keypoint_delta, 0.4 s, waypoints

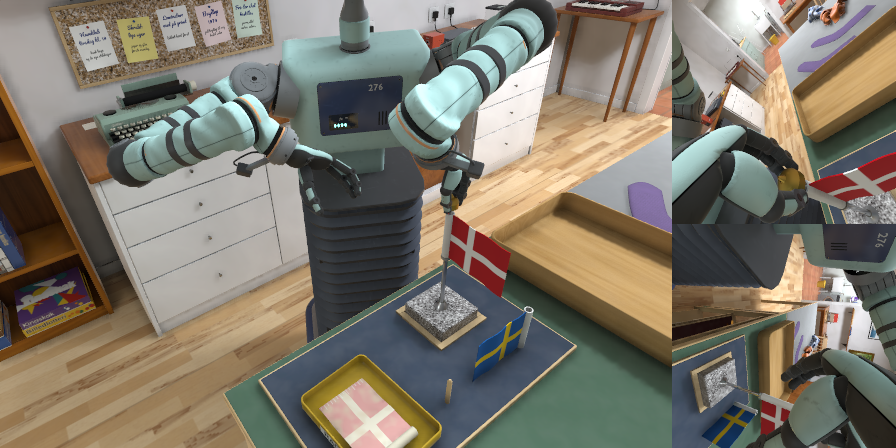R -24 413 660, 44 72 -53, 73 6 68, 70, tips 13 -2 105, 17 81 106, 3 81 105. L 165 407 625, -1 100 1, -58 0 -81, 18, tips 14 -24 104, 21 -53 105, 6 -55 105. Base. Camera 689, -4 57 82, 100 6 0

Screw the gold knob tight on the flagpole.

R500500500503500503497500497t500500500i500500500m500500500 L500500501501500528503500469t500486496i499508498m500508497 B500500500
